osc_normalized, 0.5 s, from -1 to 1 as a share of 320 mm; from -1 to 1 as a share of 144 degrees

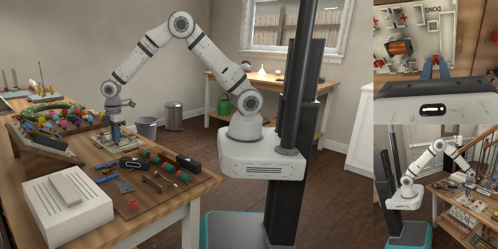R 618 50 36, 0 1 -100, -71 70 0, 15. Base. Camera 257 1040 459, 5 -94 -33, -100 -6 0

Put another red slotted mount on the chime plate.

[-0.005, -0.002, -0.003, 0.000, 0.000, 0.000, 1.00, 0.000, 0.000, 0.000]
